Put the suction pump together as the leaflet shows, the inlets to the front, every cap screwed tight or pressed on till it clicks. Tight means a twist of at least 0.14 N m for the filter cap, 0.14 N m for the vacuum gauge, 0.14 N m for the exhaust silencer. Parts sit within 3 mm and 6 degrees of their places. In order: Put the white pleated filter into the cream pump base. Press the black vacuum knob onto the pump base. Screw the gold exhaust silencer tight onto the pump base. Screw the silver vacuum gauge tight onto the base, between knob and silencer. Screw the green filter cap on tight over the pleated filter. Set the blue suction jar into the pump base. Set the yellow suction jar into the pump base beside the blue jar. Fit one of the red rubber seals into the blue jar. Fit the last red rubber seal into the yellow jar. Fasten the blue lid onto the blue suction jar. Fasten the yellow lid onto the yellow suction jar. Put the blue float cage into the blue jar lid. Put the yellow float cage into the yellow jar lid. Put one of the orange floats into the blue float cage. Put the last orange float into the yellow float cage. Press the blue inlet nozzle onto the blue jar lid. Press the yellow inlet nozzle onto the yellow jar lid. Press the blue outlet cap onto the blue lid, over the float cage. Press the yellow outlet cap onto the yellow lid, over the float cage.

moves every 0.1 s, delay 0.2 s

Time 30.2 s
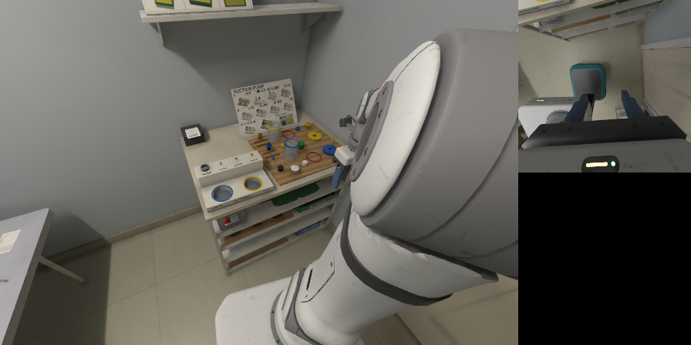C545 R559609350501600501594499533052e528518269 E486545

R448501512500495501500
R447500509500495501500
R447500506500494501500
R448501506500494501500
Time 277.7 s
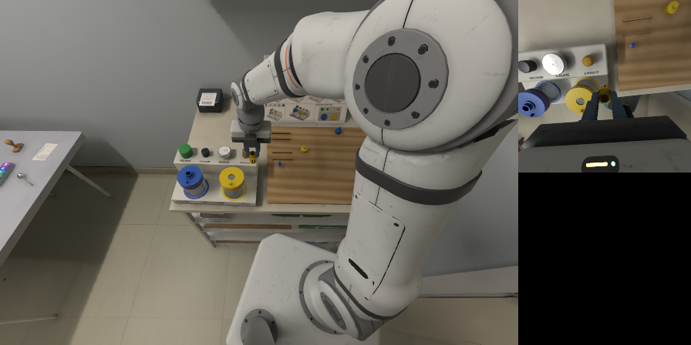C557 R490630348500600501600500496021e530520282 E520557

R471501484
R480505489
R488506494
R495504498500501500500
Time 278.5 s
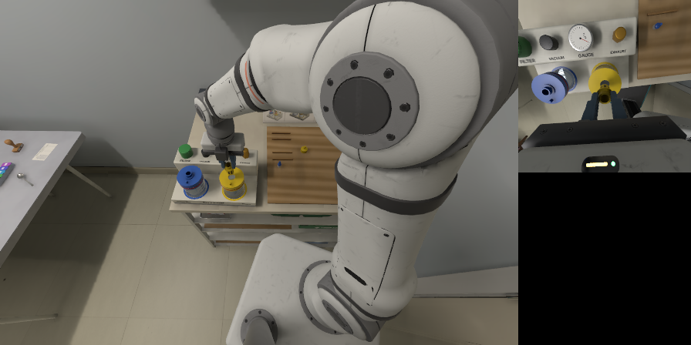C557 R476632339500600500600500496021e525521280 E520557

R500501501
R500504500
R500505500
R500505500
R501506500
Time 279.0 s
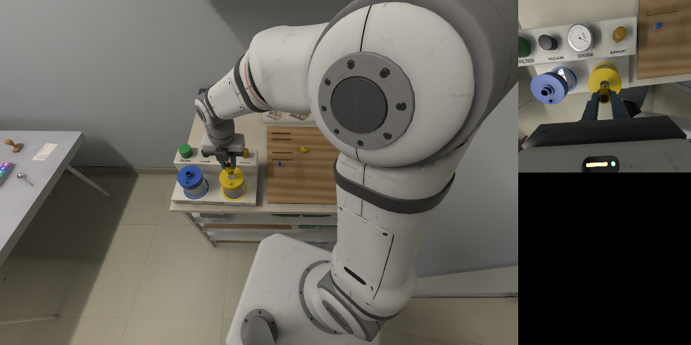C557 R476633339500600500600500496021e525521281 E520557

R501506500
R500506500
R500505499
R500505499
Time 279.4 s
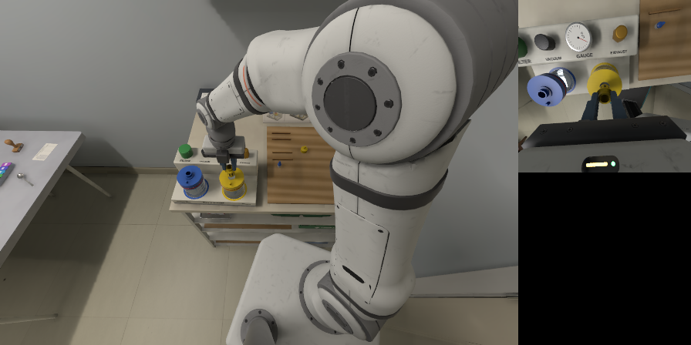C557 R476635340500600500600500496021e524522282 E520557

R500505500
R500506500
R500506500
R500505500
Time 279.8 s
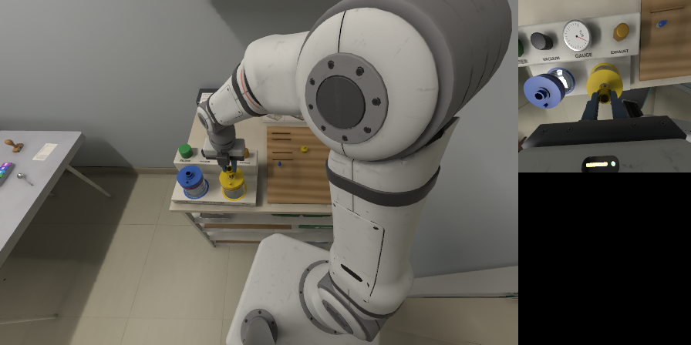C557 R476638339500600500600500496021e523522283 E520557

R500505500
R500506500
R500506500
R500505500
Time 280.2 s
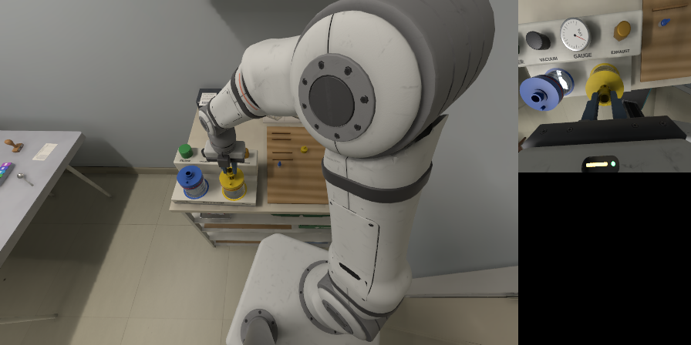C557 R476641339500600500600500496021e522523284 E520557

R500505500
R500505500
R500505500
R501505500
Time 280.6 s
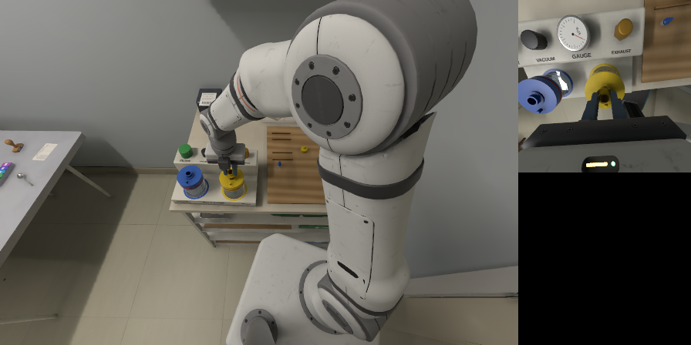C557 R476643340500600500600500496021e521524286 E520557

R501506499
R500506500
R500505500
R500504500500500500517
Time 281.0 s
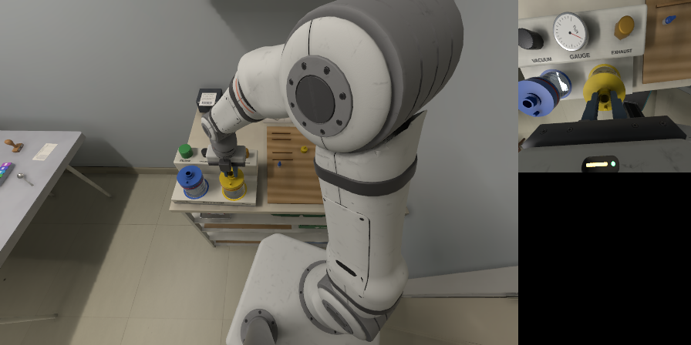C557 R476646339500600500600500496021e520524287 E520557

hold
hold
hold
hold
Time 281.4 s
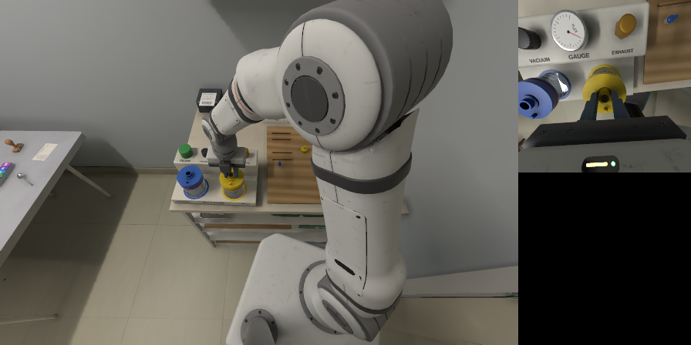C557 R476647339500600500600500496033e520525287 E520557

hold
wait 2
R500492500
R502486500500500500492
R514485499
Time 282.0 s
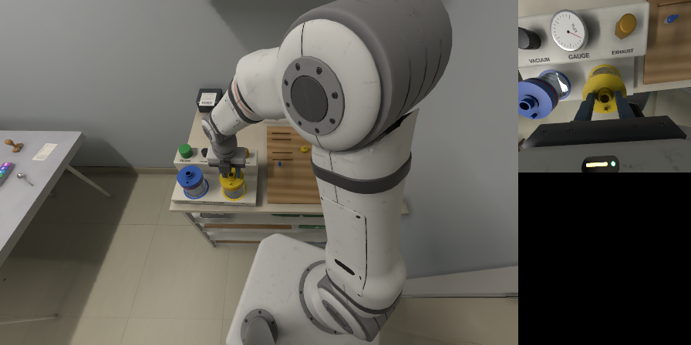C557 R476647339500600500600500496038e520525287 E520557

R529489498
R543493497
R551496496
R554498497
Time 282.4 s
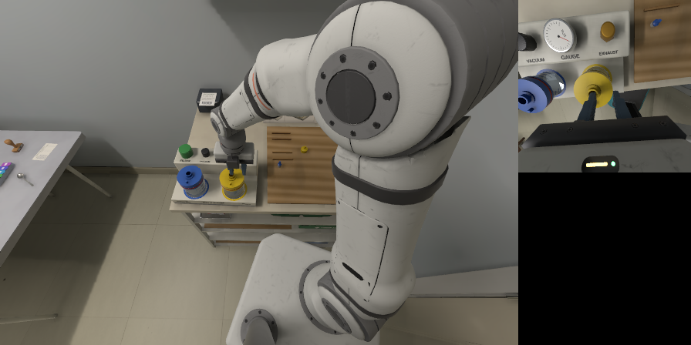C557 R488641339500600500600500496030e528521282 E520557

R555500497
R555504496
R555506496
R555508497
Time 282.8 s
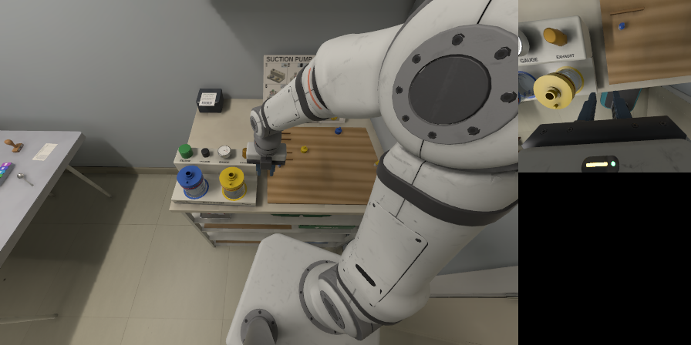C557 R512641338499600500600501496030e538517277 E520557

R555511497
R554513497
R553514497
R553515497
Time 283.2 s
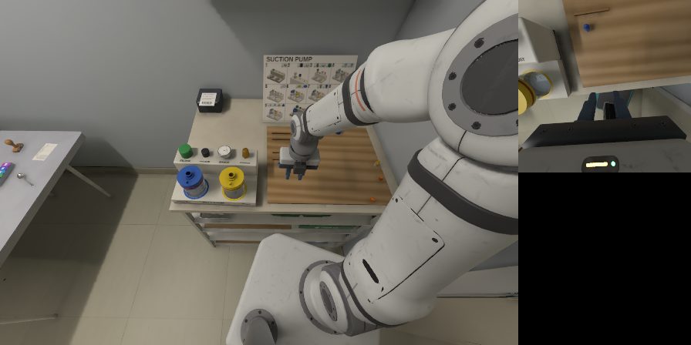C557 R536645336499600500600501496030e545517276 E520557

R554516496
R554517497500501500500
R553517497
R553517497
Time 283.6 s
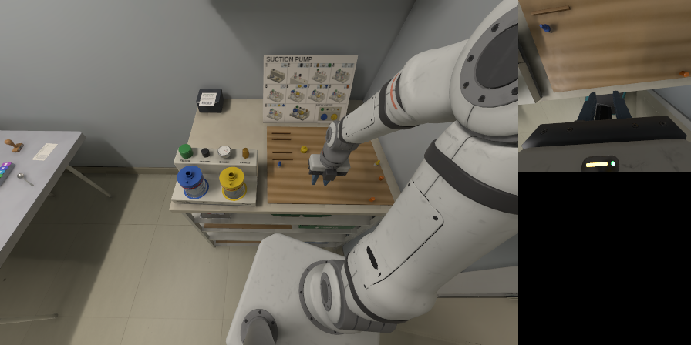C557 R556651335499600500600501495030e550518280 E520557

R553517497
R554517498
R554517498
R552516497
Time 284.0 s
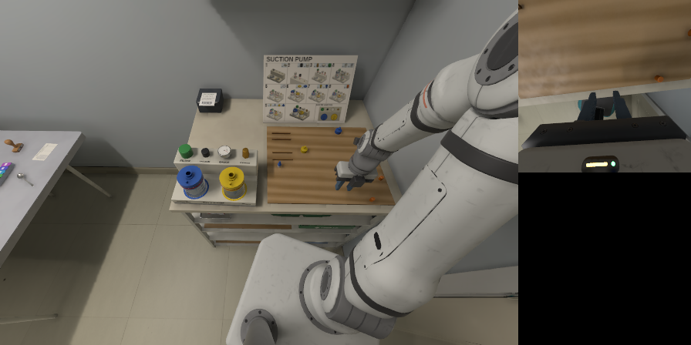C557 R579659334499600500600501495030e561521287 E520557

R550516497
R544514498
R537512498
R526509499
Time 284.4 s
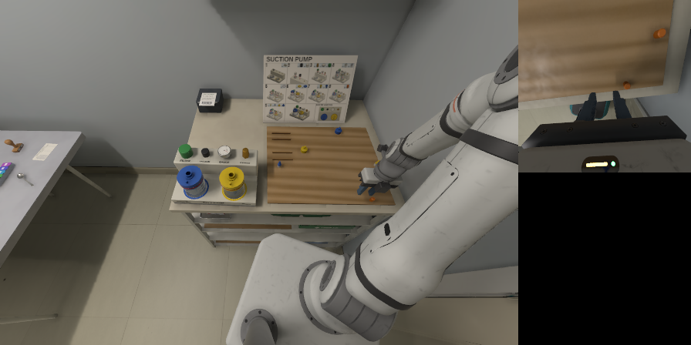C557 R603666333499600500600501495030e577528294 E520557

R517506499
R509502500
hold
hold
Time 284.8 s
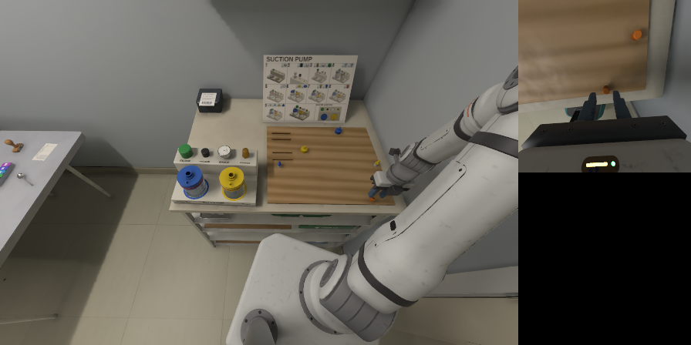C557 R611669332500600500600500495030e582530295 E520557

hold
hold
R500505500
R501511499
R501513499
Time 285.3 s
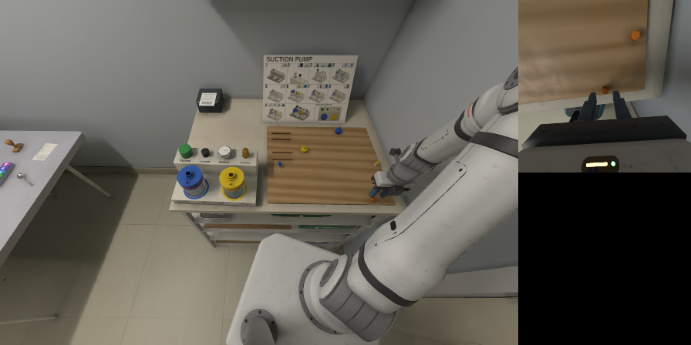C557 R612669333500600500600500495030e583530296 E520557

R500513500
R500511500
R500508500
R500505499
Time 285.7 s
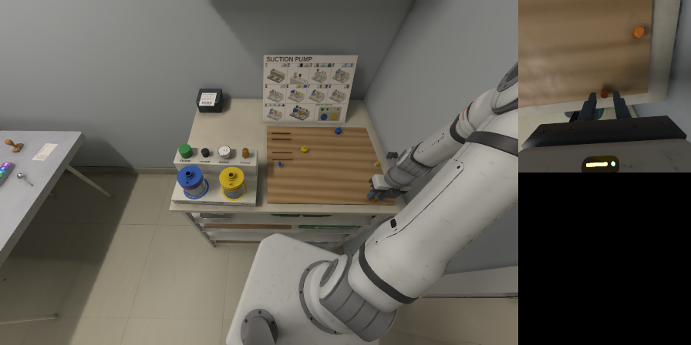C557 R612674332500600500600500495030e585533299 E520557

hold
hold
R500499500500500500470
hold
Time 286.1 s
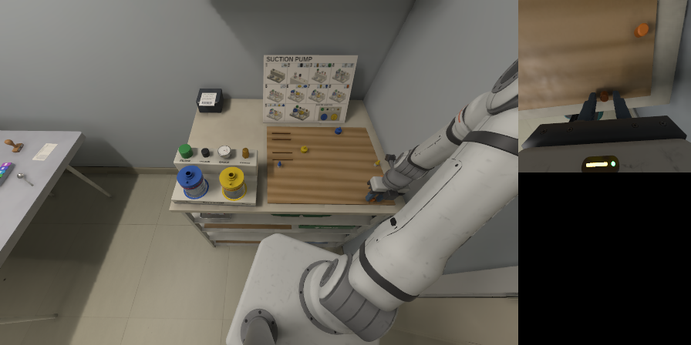C557 R612677332500600500600500495030e587535300 E520557

hold
hold
hold
hold
hold
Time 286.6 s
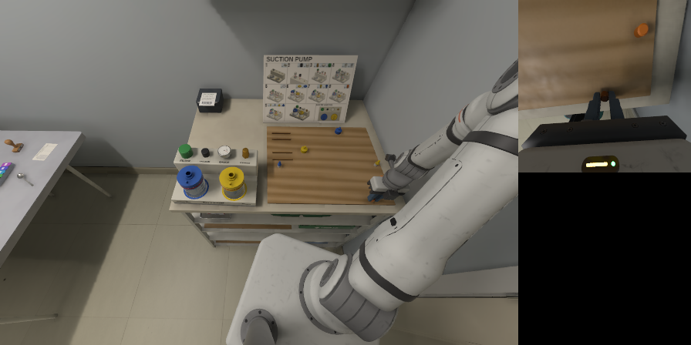C557 R612677332500600500600500495014e587535300 E520557

hold
R500493500
R499486500
R491480500
R481478501
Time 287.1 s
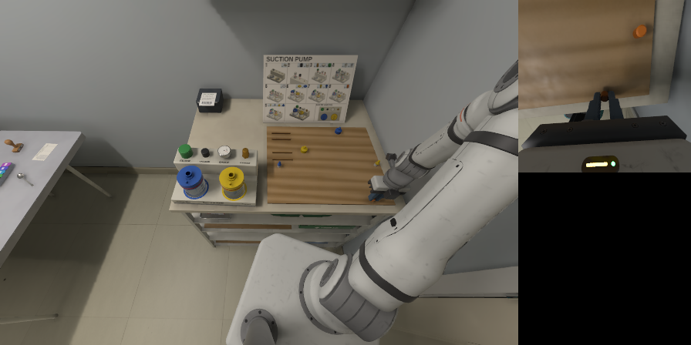C557 R612674332500600500600500495014e585533298 E520557

R467479502
R456482503
R451483503
R450484503
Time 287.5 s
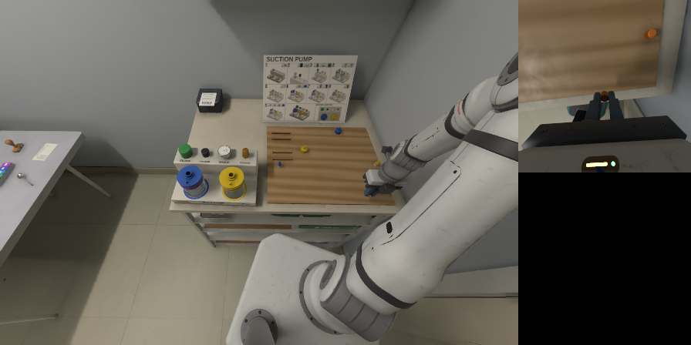C557 R598665333501600500600499495014e574526293 E520557

R450484502
R449484502
R449485503
R449486503
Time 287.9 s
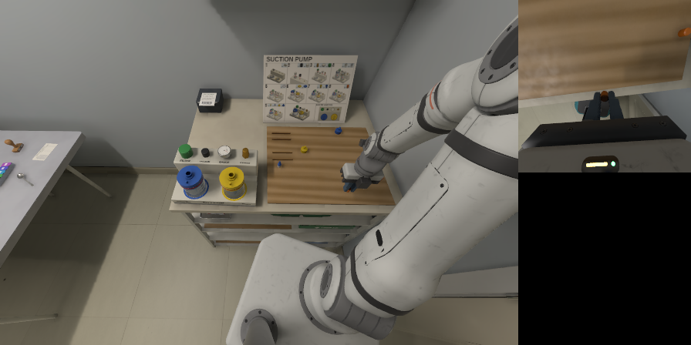C557 R579658334501600500600499495014e563522289 E520557

R449487503
R449487503
R448487503
R448488504
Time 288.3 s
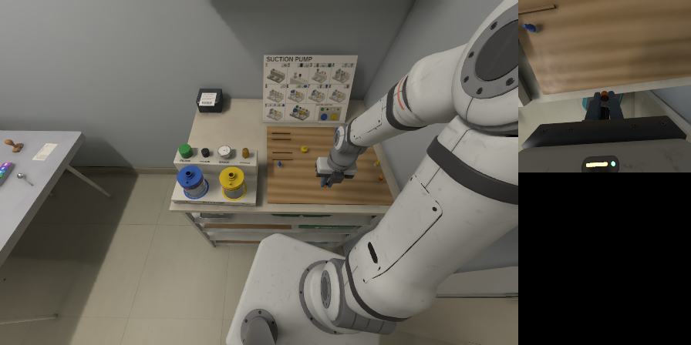C557 R557652335501600500600499495014e552518282 E520557

R448488504500500500500
R448489503
R448489504
R448489504
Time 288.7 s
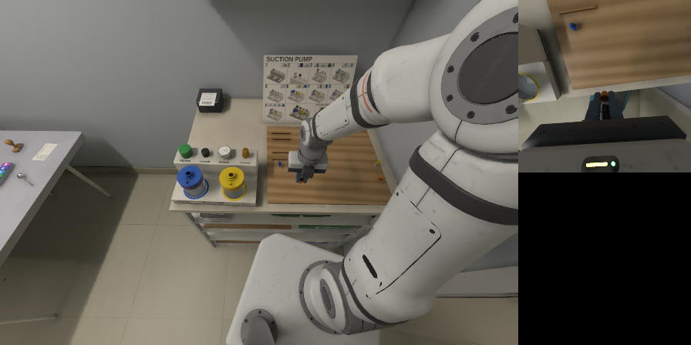C557 R534647336501600500600499495014e545517278 E520557

R447490504
R447490504
R447490504
R447490504
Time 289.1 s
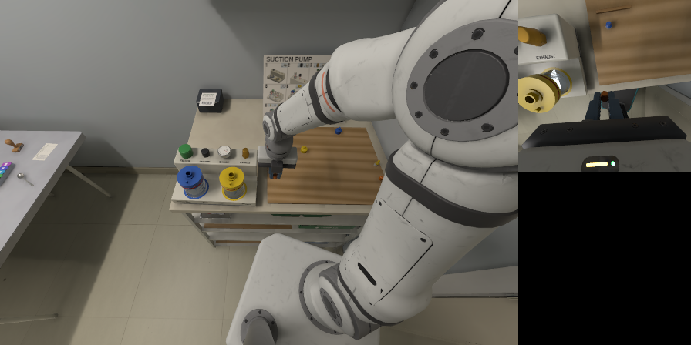C557 R511642337501600500600499495014e538518277 E520557

R447490504
R447490504
R447491504
R447493504
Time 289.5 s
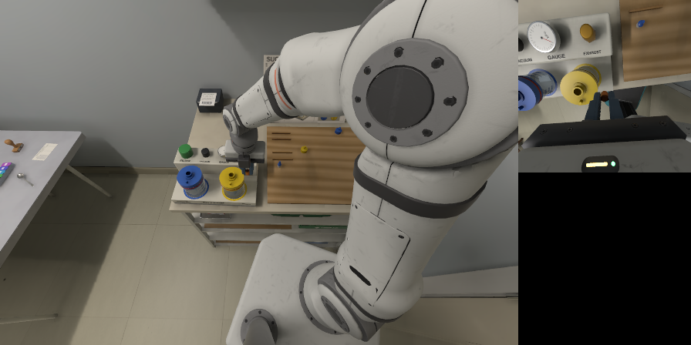C557 R488638338501600500600499495014e530519279 E520557

R447494504
R447495504
R448497503
R451499503
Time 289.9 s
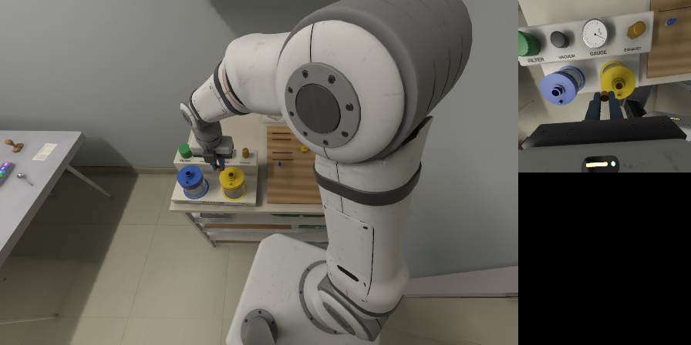C557 R462634340500600500600500495014e516525285 E520557

R458500503
R466501502
R476502502
R484502501
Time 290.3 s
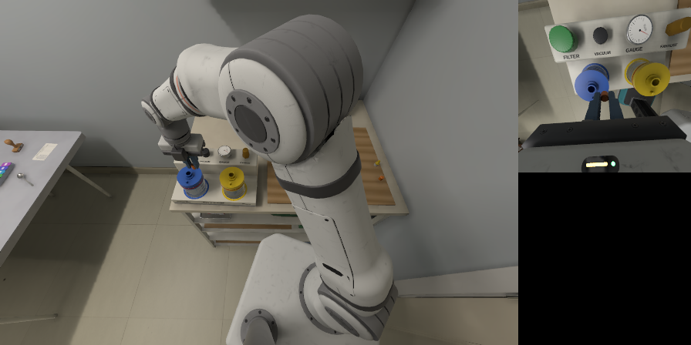C557 R445634340500600500600500495014e508530287 E520557

R492500500
hold
hold
hold
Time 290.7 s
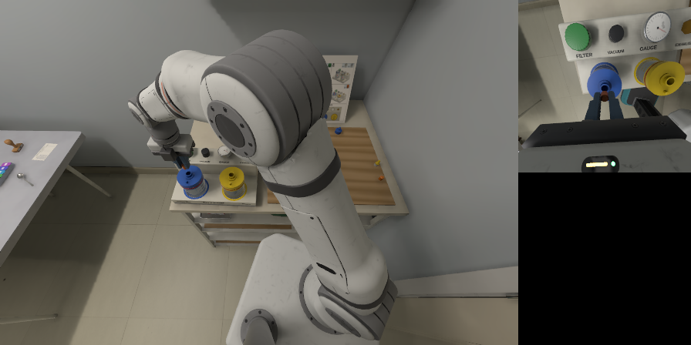C557 R439634341500600500600500495014e503533289 E520557

hold
R500501500
R500502500
R500504500
R500505500
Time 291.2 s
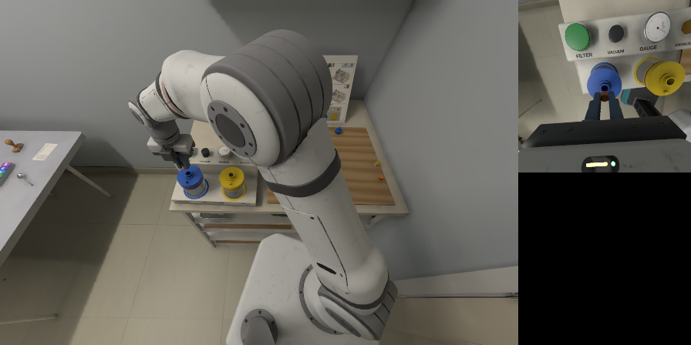C557 R439635341500600500600500495014e503533289 E520557

R500505500
R500505500
R500506499
R501506499
